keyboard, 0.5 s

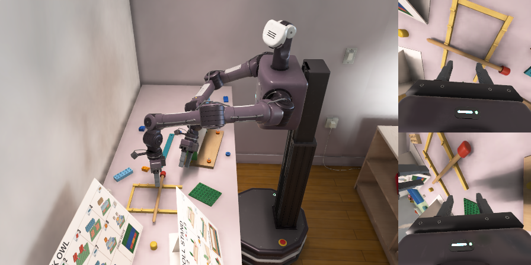R -80 1083 1184, -26 77 -59, 39 64 66, 55. L -199 1066 1064, 2 98 -21, -19 21 96, 56. Base. Camera 1177, 0 60 80, 100 1 0

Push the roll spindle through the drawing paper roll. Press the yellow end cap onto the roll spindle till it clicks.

R> a33 f6 w6 k1 e18 l12 L> a18 s67 k8 q18 j7
